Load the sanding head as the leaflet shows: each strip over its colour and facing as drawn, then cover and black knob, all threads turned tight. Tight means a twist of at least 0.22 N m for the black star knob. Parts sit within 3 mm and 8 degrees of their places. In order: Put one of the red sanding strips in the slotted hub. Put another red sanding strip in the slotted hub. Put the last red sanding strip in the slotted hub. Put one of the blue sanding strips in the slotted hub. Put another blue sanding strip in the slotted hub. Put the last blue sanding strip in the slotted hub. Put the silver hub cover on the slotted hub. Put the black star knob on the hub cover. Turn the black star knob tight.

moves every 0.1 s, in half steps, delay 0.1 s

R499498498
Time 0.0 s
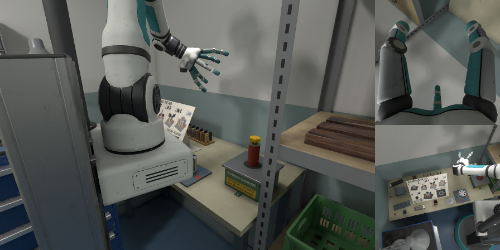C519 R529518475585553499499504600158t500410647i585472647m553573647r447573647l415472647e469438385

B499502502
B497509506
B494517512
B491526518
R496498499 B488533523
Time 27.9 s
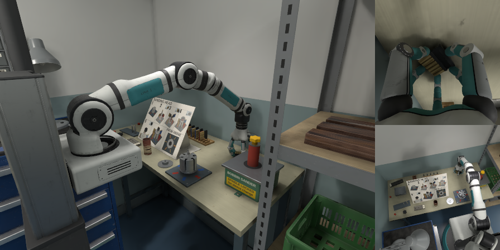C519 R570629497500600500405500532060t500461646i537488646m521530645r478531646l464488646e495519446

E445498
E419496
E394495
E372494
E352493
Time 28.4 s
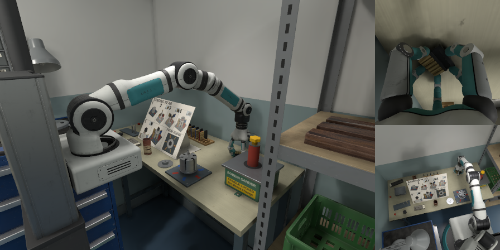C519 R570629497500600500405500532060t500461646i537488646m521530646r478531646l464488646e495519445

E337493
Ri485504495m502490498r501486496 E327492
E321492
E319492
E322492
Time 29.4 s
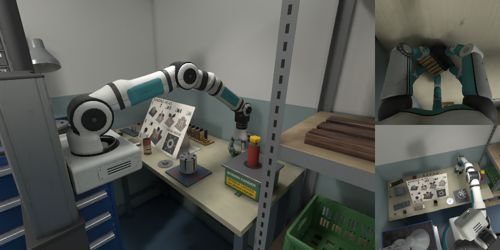C519 R570629497500600500405500532060t500461646i537488646m521530646r477531646l464488646e495518446

E430497
E457498
hold
hold
hold
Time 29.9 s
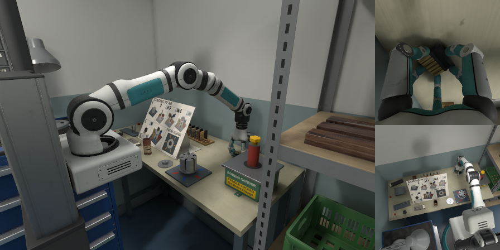C519 R570629497500600500405500532060t500461646i537488646m521530646r477531646l464488646e495518445

hold
Rt500512496i485503495r500487497l514502496
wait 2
R499486499
R499468499
R499440499
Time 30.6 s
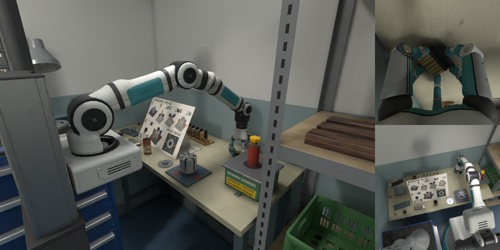C519 R570626497500600500405500532060t500460646i537487646m521530646r477531646l464488646e494516445

R500418497
R500404497
R500402497
R499404499
R499406499
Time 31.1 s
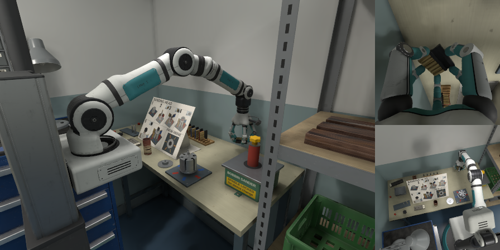C519 R570603497501600501405500532060t500460646i537487646m521530646r477531646l464488646e490504442

R497426497
R498452496
R500478497
hold
hold
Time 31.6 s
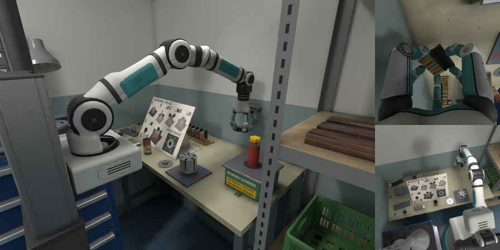C519 R570592496500600500405500532060t500460646i537487646m521530646r477531646l464488646e489500441

hold
hold
B496500500
B487500500
Ri485502495m503491498r501488496l514502495 B475500500
B464499500
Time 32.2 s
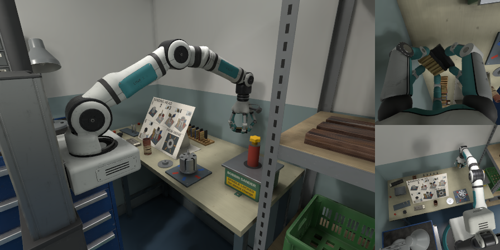C519 R566592493500600500405500532060t500460646i537487646m521530645r477531646l464488646e484499438

B455499500
B447499500
B440499500
B436499500
B433499500
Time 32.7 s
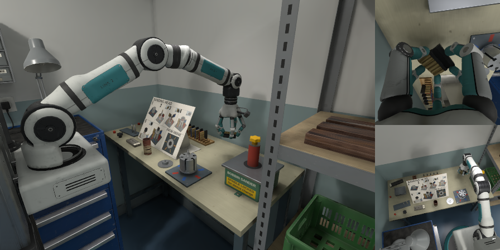C519 R545592474500600500405500532060t500460646i537487646m521529645r477531646l464488646e463499418

B432499501
B433499501
B436500500
B441500500
B447499500
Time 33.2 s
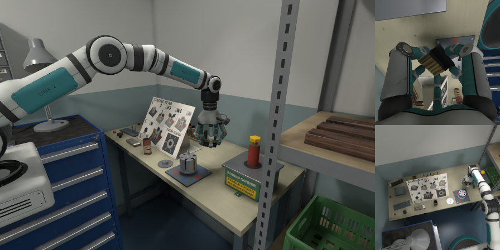C519 R518592451500600500405500532060t500460646i537487646m521529645r477531646l464488646e438500395

B455499500
B465499500
B476500500
Rm502492499r501488497 B487500500
hold
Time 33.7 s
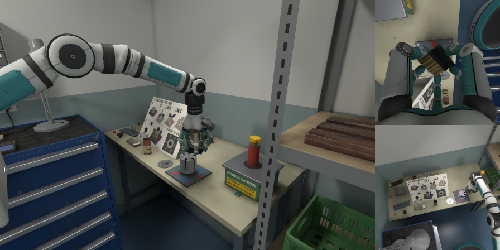C519 R506592439500600500405500532060t500460646i537487646m521529645r477531646l464488646e425500384

hold
hold
hold
hold
hold
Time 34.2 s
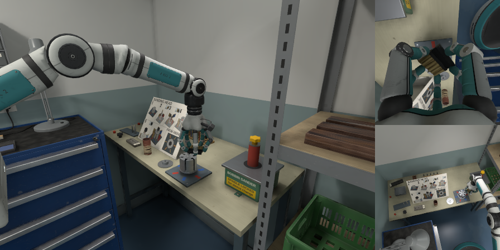C519 R506592439500600500405500532061t500460646i537487646m521530646r477531646l464488646e425500384

hold
hold
R500498494500504500500
R502498489500512500500
R511496472500530500500
R519498455499550501500
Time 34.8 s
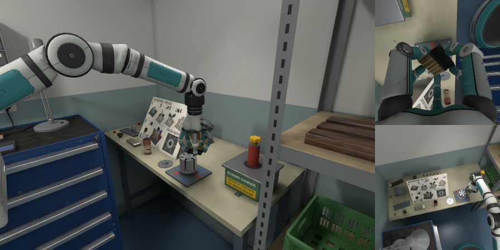C519 R507592437500600500409500542061t500460646i537487646m521530646r477531646l464488646e425499383

R527498433499574501500
R536498417500594500500
R541496408500606500500
R541500405500610500500t500513495l515501495
R540512404500610500500
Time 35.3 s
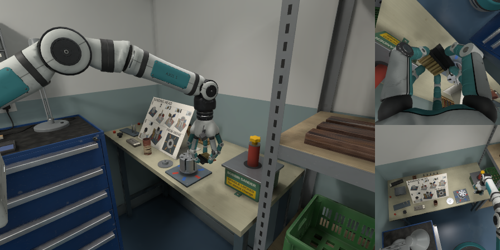C519 R517592416499600500472500596061t500460646i537487646m521530646r477531646l464488646e430497373

R540526407500608500500
R536554414499602501500
R534580423497592500500
R529594435499576499500
R521592446501562499500
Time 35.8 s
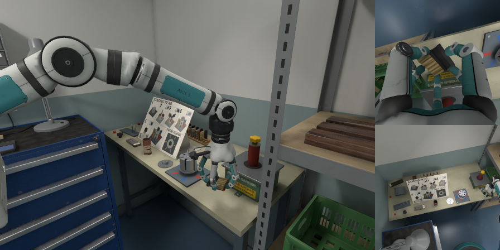C519 R526608394499600500557501582060t500460646i537487646m521530646r477531646l464487646e438506365

R513580461500544500500
R508564475499530499500
R503542487500516497500
R500520494501508499500
R500504497500502500500
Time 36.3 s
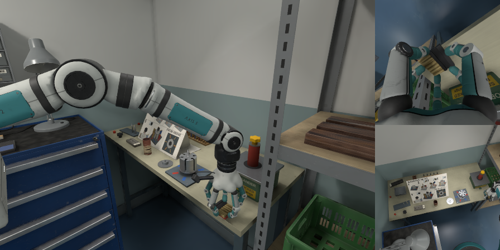C519 R529624388499600500576500565060t500460646i537487646m521530646r477531646l464487646e442514363

hold
hold
hold
R497500500501500499500
R496504499
R496506496503502500500
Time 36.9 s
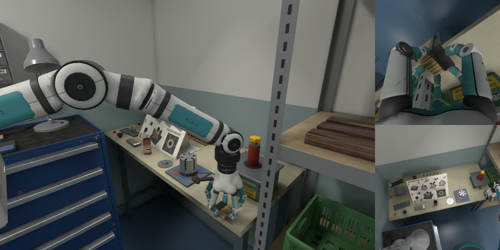C519 R529624388500600501576500565060t500460646i537487646m521530646r477531646l464487646e442514363

R496508496
R496510496503500500500
R496510499
R499508499
R500508500
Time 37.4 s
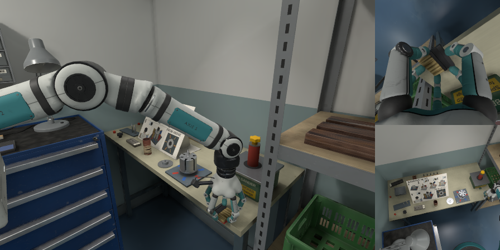C519 R528627388499600502576499565060t500460646i537487646m521530646r477531646l464487646e442515363

R499506499
R497506500
R497504500
R497504500
R499504499i484502495r501489497l513501496
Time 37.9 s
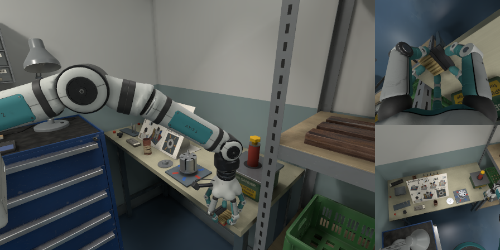C519 R529629388500600502576499565060t500460646i537487646m521530646r477531646l465487646e443517363

R499506499
hold
R499498499
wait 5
R497500500t500507498i492501497m501496499r500494498l507500498
Rt500499500i499500500m500499500r500499500l501500500
Ri501500500m501500500r500501500l499500500
Rm501501500r499501500
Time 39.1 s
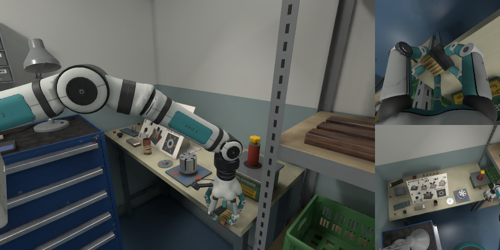C519 R529629388500600502576499565062t500458646i538486646m521530646r478531646l464487646e443517363

R499498499t500500499m501501500l499500500
R499496499t500499500i501500500m501501500r498501500l499499500
Rt500495500i505498500m504505500r496504500l494498500
R499494499t500494500i506498499m506507500r495505500l492497500
R499486499t500496500i505499500l494499501
R497474500t500499500i502500500r498503500
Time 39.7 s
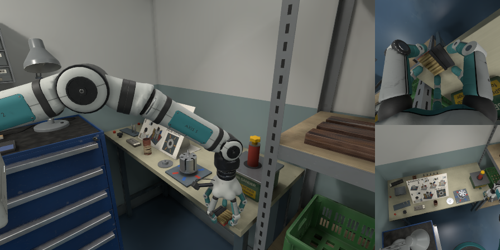C519 R529628388499600502576499565077t500452646i544485646m527537646r473537646l456485646e443516363

R497458500
R497448500i499501500m499499500r501499500l501501500
R497456500t500504500i496502500m497496500r503496500l504502500
R492476501501504501500t500507500i492503500m495493500r505493500l508503500
R482490505509510502500t500510500i490503500m494492500r507491500l510503500
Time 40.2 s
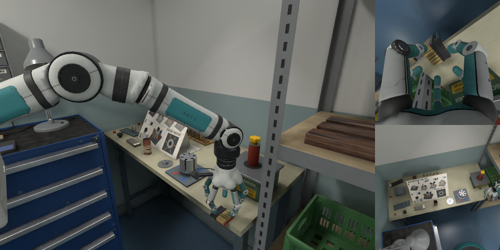C519 R528619388499600503577499564070t500456646i541487646m525534646r475534646l459487646e440510362

R472494510516516503500t500511500i489504500m494491500r507491500l511503500
R464494511524524506500t500511500i489504500m494491500r507491500l511503500
R458496508530532508500t500503500i499500500m499499500r501499500l501501500
R461498505535536509500t500503499i494502498m496495498r504495498l506502498
R466498502537538509500t500500501i499500500m499500500r501499500l501501500
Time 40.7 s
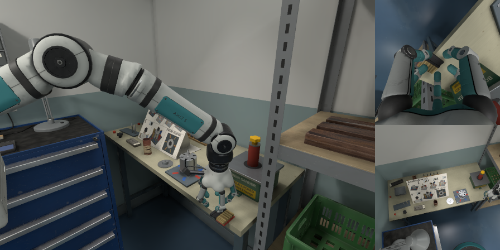C519 R519618391497597526590491542048t500468646i530490646m519526646r482525646l470490646e437501357

R470498498539540510500t500503501i496501501m498498501r502497501l504501501
R474498493539540510500t500503501i498501501m499498501l502501501
R478498491539538510500t500502499i498501499m499498499r501498499l503501499
R482500490537538509500t500507497i491503496m495493497r506492496l509503496
R487500488537540509500t500501500i499500500m499500500r501499500l501500500
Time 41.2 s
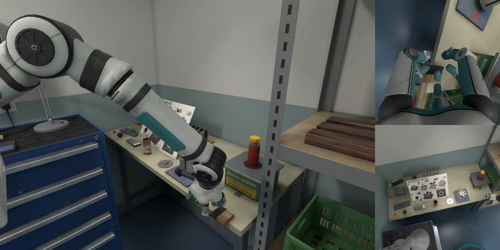C519 R513618391505582557600492504037t500473646i525492645m516522645r485521645l476492645e436496348

R489500485539540510500t500503499i495501499m497497499r503496499l505501499
R491500484539538510500t500506498i492503497m495493497r505493497l508502497
R493500483537540509500t500499501i503499501m501501501r498503501l497499501
R495500482537540509500
R496502480539540508500m504505503
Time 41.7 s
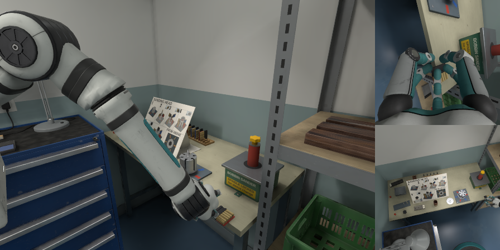C519 R512617387523560577594506467033t500474646i523492645m514520645r486519645l477492645e437497340

R497502479539540508500
R499500480537540509500
R500500482537538509500
R500502479537538509500
R502502480537540509500
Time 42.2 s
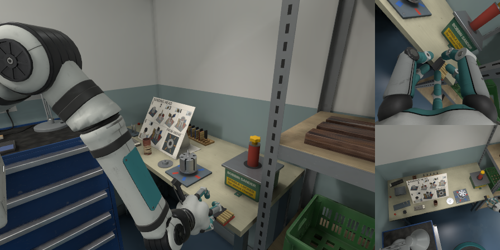C519 R513617382548535580575530441038t500473647i526491646m516522647r484522646l474492646e440503335

R500500482536538508500
R502500483532534507500
R505500483529532507500
R505500486524526506500
R506502487520520504500
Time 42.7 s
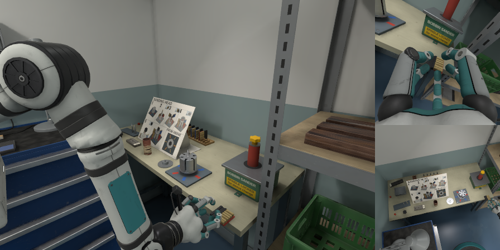C519 R515617377570518570553552433038t500473647i526491646m516522647r484522646l474492646e443508335

R508504488514514502500
R509508490508510499500
R508526491504506501500
R509542492
R507552493
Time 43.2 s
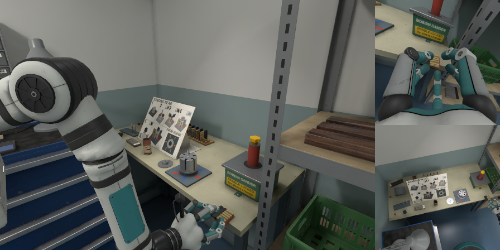C519 R518623374575514565547558434038t500473647i526491646m516522647r484522646l474492646e445516335

R505548494
R503532497
R501516499
hold
R497500500
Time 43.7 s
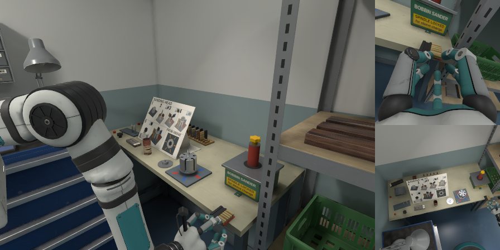C519 R519631373575514565547558434038t500473647i526491646m516522647r484522646l474492646e447524334

hold
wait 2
R504498504
R509498511
R514498515
R517498517
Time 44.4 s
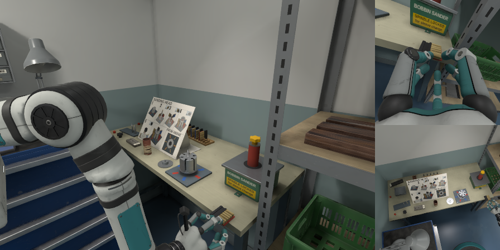C519 R521631375575514565547558434038t500473647i526491646m516522647r484522646l474492646e448524336

R518496519
R518496519t500502500i499500500m499499500r500499500l501501500
R511496512t500505500i496501500m497496500r502496500l504502500
R506496505t500505500
Rt500505500i496502500m497496500r503497500l504501500
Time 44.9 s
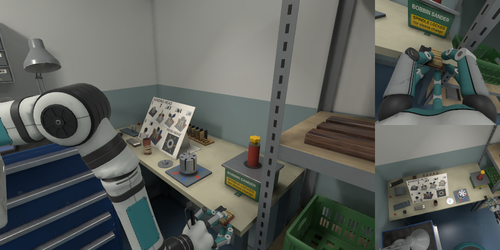C519 R525631379575514565547558433033t500476647i524492646m515520647r485520646l476493646e448525339

Rt500505500i496502500m497496500r503497500l505501500
Rt500503500i496502500m497496500r503497500l500499500
Rt500499500i496501500m497495500r503496500
Ri496501500m500499499r503496500
Ri496501500r503496500
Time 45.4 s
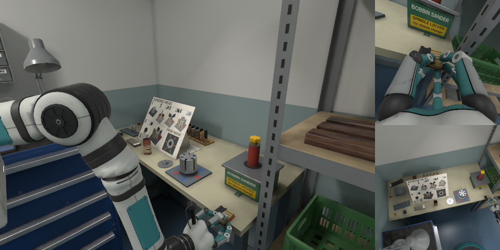C519 R525631379575514565547558433024t500478647i518494646m511515648r489515647l477493647e448525339

Ri495501500r503496500
Ri495501500r503496500
Ri495502500r503496500
Ri495502500r503495500
Rt500505498i495502497m497497498r503495497l505502498
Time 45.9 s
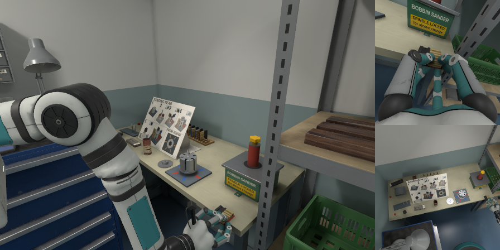C519 R525631379575514565547558433021t500478647i513495647m512516646r492511648l477493647e448525339

Rt500513494i485505490m490488492r510486489l516505492
Rt500519489i475509480m485480484r517478479l525508484
Rt500520488i474510478m485480483r519477476l525506483
Rt500518489i476512480m488483486r521479477l522501487
Ri477513481m489484488r520480479l521499488
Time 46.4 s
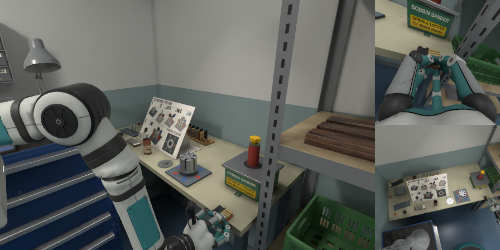C519 R526631379575514565547558434011t500483645i508493645m507510643r491507646l483498643e448525339

R497490500i477514481r521481479
R497474500500498500500l521498488
R499444501t500515492i480514484m490487490r520483482l518496491
R500420500t500511494i484513487m492492493r517487486l513494494
R497408500i484514487l514493494
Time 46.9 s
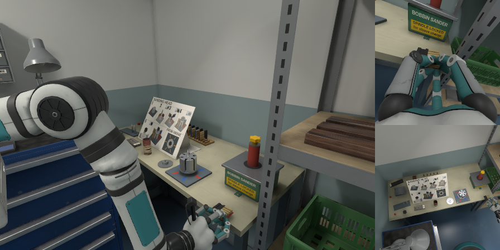C519 R525623379574514565547559434011t500483645i509493645m508510643r492507646l483498643e445516339

R495406503499496499500r518486485
R491404508495488493500i484515487m492491493l514492494
R488406513491480489500
R481412521486470485500t500512493i483516485m491490492r520485483l516491493
R476422527483462483500t500514491i480516482m489488490r521483481l518491491
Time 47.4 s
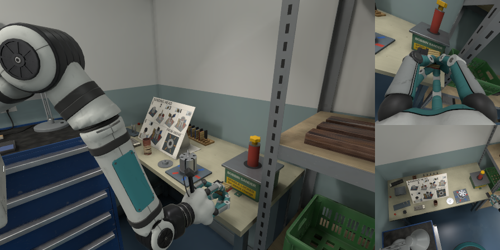C519 R523599382568514572557552436012t500483645i509494645m508510643r492507646l483498644e436496338

R473446530482458478500t500516490i477517479m488486487r523481478l521492489
R474470533479456476500t500517489i476518478m487485486r524481476l522492488
R474488533480454474500m487485487r523481478l522491489
R474494533480454474500i478518479r524482477
R474500533481454473500t499517490i478519479l522489489
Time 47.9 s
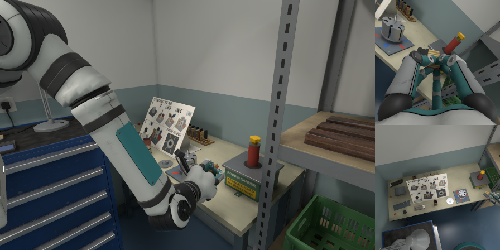C519 R516589391539518590586527457011t500483645i509494645m508510643r492507646l484497644e435493337

R474500536483454471500
R474500536483456471500
R474498536483456471500t499517490l521488489
R475496534484456470500
R477498535485456468500t499517490i478520479r525482477l521487489
